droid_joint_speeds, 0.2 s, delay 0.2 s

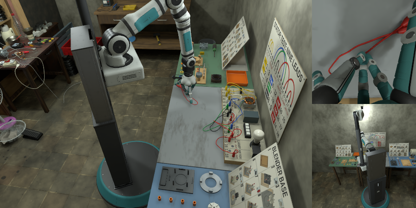R joints -8 58 113 -1 9 3, 483 62 18, 1 0 -100, 99 11 1, 0, tips 0 -6 150, 112 -37 130, 6 4 150, -6 4 150, -109 -36 132. Torso joints 840. Base. Camera -13 -1097 1017, 17 74 -66, 96 -28 -7

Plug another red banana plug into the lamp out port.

[0.22, 0.01, -0.05, 0.28, 0.01, -0.55, 1.00, 0.000, 0.000, 0.000, -0.016, 0.009, 0.011, 0.000, 0.000, 0.000, 0.000, 0.000, 0.000, 0.020, 0.011, 0.015, 0.000, 0.000, 0.000, 0.00]
